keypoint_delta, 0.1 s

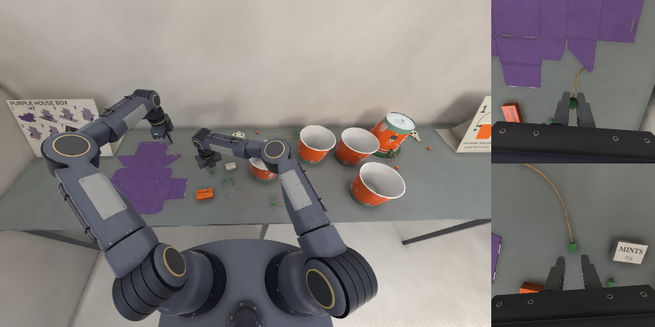R -168 730 481, 0 100 0, 88 0 48, 25. L -357 604 556, 0 100 0, -1 0 100, 10. Base. Head 0 54. Camera 777, 0 81 58, 100 0 0

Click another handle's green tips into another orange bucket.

R492524514502500498499499502 L500500500500500490500500510 E500500
